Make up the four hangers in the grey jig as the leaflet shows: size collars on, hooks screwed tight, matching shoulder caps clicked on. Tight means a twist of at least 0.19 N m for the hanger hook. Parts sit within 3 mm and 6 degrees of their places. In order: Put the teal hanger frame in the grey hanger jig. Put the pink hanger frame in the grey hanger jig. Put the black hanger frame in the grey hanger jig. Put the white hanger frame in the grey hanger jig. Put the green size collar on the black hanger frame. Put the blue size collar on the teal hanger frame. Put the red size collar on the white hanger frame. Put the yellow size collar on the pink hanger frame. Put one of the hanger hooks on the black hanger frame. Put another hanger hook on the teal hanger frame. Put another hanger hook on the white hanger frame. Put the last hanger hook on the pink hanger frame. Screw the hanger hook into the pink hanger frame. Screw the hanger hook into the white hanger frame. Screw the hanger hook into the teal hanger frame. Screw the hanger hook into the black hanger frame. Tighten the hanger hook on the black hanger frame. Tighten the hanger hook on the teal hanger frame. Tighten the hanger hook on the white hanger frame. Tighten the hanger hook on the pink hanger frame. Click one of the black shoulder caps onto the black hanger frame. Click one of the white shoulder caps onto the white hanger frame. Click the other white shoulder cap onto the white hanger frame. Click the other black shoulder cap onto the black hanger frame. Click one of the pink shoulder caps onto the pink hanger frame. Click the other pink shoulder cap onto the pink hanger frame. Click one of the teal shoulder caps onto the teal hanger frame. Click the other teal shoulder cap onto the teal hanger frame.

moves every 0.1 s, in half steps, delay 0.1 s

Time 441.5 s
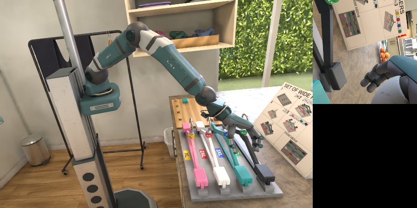C523 R569604376504584447600499507056t515511624i521582625m504582625e480502434

R489412591515504492500
R486448617519504490500
R487476629522504489500
R486496635522502489500
R488502636523502490500
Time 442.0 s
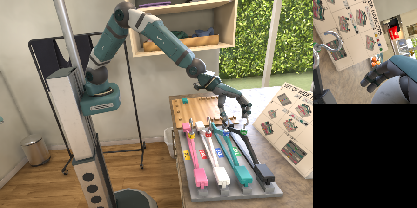C523 R566584399510590457600491504056t515511624i521582625m504582625e470483447

R487508638523500491500
R487510638523500491500
R487516638524500492500
R487520638524498492500
R487526638523498494500
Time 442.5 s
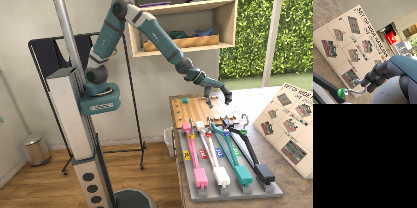C523 R563586434518595476598482500056t515511624i521582625m504582625e466477459

R487528638525496495500
R489532638524496497500
R487534638524496497500
R487536638526496498500
R488534636525494500500
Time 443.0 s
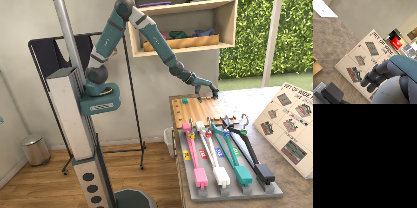C523 R559594469522597496598478499056t515511624i521582625m504582625e468477470

R488534636525494500500
R488534636524494501500
R488536636526494502500
R488536636525494504500
R485536637525494504500
